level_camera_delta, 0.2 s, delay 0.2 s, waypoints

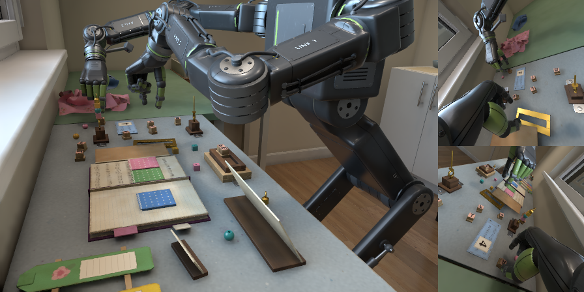R -350 271 1011, 0 100 -1, 23 -1 -97, 22, tips 15 21 124, 15 73 126, 6 43 74, -10 40 66, -22 39 60. L -169 211 849, 1 100 0, 78 -1 -63, 22, tips 15 -21 124, 15 -73 125, 6 -43 74, -10 -40 66, -21 -39 60. Base. Camera 330, 1 36 93, 100 -2 0

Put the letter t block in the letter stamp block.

R490516508500506501501t500500500i500500500m500500500r500500500l500500500 L480540600501530500499t500500500i500500500m500500499r500500499l500500500 B500500500
